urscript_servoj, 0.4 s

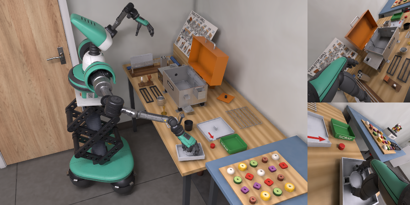R joints 42 89 -51 75 67 -42 46, 467 -690 33, 1 0 -100, 70 -71 1, 50, tips 15 15 124, 23 80 125, 6 80 125, -10 42 56, -22 42 51. L joints 101 55 -43 109 88 -102 26, 462 202 403, -1 0 -100, -91 42 1, 96, tips 15 12 123, 21 -106 124, 4 -106 125, -13 -107 122, -28 -104 102. Torso joints 205. Base. Camera -51 -1817 1265, 22 78 -58, 96 -29 -4
servoj([0.7363, 1.5611, -0.8914, 1.3077, 1.1734, -0.7249, 0.8022]) # right
rq_move(122) # right
set_thumb([0.015, 0.015, 0.124]) # right
set_index([0.023, 0.080, 0.125]) # right
set_middle([0.006, 0.080, 0.125]) # right
set_ring([-0.010, 0.042, 0.056]) # right
set_little([-0.022, 0.042, 0.051]) # right
servoj([1.7597, 0.9615, -0.7578, 1.8965, 1.5424, -1.7864, 0.4575]) # left
rq_move(0) # left
set_thumb([0.015, 0.012, 0.123]) # left
set_index([0.021, -0.106, 0.124]) # left
set_middle([0.004, -0.106, 0.125]) # left
set_ring([-0.013, -0.107, 0.122]) # left
set_little([-0.028, -0.104, 0.102]) # left
set_torso([0.205])
set_base([0.000, 0.000, 0.0000])

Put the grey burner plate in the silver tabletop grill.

servoj([0.7548, 1.6127, -0.8662, 1.3881, 1.1795, -0.7852, 0.8225]) # right
rq_move(161) # right
set_thumb([0.018, 0.055, 0.111]) # right
set_index([0.022, 0.063, 0.122]) # right
set_middle([0.005, 0.057, 0.118]) # right
set_ring([-0.011, 0.042, 0.057]) # right
set_little([-0.021, 0.041, 0.052]) # right
servoj([1.7582, 0.9646, -0.7564, 1.8982, 1.5439, -1.7854, 0.4568]) # left
